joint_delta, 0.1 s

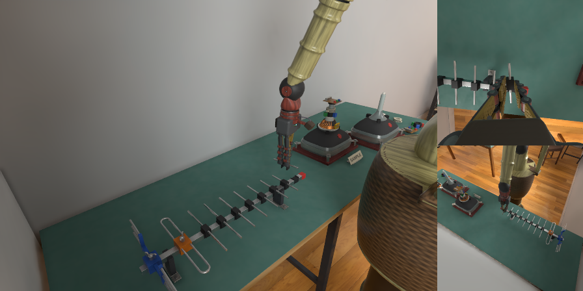R joints -16 10 48 99 0 21 3, 464 128 907, 1 0 -100, 24 -97 0, 19. Torso joints 321. Base. Camera -126 794 1432, 75 -47 -47, -55 -83 -5

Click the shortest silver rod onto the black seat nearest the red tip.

R499473519539497469579490 B500500500
